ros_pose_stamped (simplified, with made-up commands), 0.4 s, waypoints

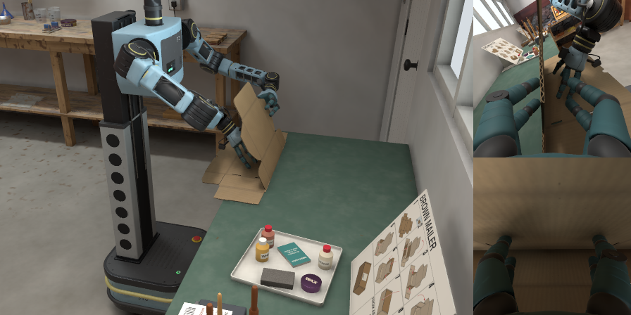R 431 17 787, 72 0 -69, 0 100 0, 112, tips 19 -66 131, 19 66 131, -19 66 131, -19 -66 131. L 428 173 909, 4 -96 -28, -90 9 -43, 37, tips 19 29 131, 19 -24 130, -19 -26 131, -19 29 131. Base. Camera 768 -1582 1619, -22 86 -46, 97 25 1
right_pose: {position: {x: 0.4311, y: 0.0170, z: 0.7874}, orientation: {x: 0.002, y: 0.920, z: -0.001, w: 0.393}}
right_gripper: {position: 0.1117}
right_thumb: {thumb_x: 0.0187, thumb_y: -0.0661, thumb_z: 0.1312}
right_index: {index_x: 0.0186, index_y: 0.0662, index_z: 0.1314}
right_middle: {middle_x: -0.0186, middle_y: 0.0662, middle_z: 0.1311}
right_ring: {ring_x: -0.0186, ring_y: -0.0663, ring_z: 0.1311}
left_pose: {position: {x: 0.4276, y: 0.1727, z: 0.9085}, orientation: {x: 0.432, y: -0.673, z: 0.517, w: 0.305}}
left_gripper: {position: 0.0372}
left_thumb: {thumb_x: 0.0188, thumb_y: 0.0294, thumb_z: 0.1308}
left_index: {index_x: 0.0186, index_y: -0.0240, index_z: 0.1299}
left_middle: {middle_x: -0.0186, middle_y: -0.0262, middle_z: 0.1307}
left_ring: {ring_x: -0.0186, ring_y: 0.0290, ring_z: 0.1313}
base: {forward: 0.0000, left: 0.0000, turn_left: 0.000}

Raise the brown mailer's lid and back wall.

right_pose: {position: {x: 0.4306, y: 0.0164, z: 0.7804}, orientation: {x: 0.002, y: 0.921, z: -0.002, w: 0.390}}
right_thumb: {thumb_x: 0.0221, thumb_y: -0.0652, thumb_z: 0.1308}
right_index: {index_x: 0.0186, index_y: 0.0642, index_z: 0.1311}
right_middle: {middle_x: -0.0186, middle_y: 0.0664, middle_z: 0.1310}
right_ring: {ring_x: -0.0186, ring_y: -0.0665, ring_z: 0.1309}
left_pose: {position: {x: 0.5476, y: 0.1604, z: 0.9298}, orientation: {x: 0.634, y: -0.360, z: 0.487, w: 0.481}}
left_gripper: {position: 0.0502}
left_thumb: {thumb_x: 0.0188, thumb_y: 0.0346, thumb_z: 0.1308}
left_index: {index_x: 0.0186, index_y: -0.0332, index_z: 0.1306}
left_middle: {middle_x: -0.0186, middle_y: -0.0342, middle_z: 0.1307}
left_ring: {ring_x: -0.0186, ring_y: 0.0350, ring_z: 0.1312}
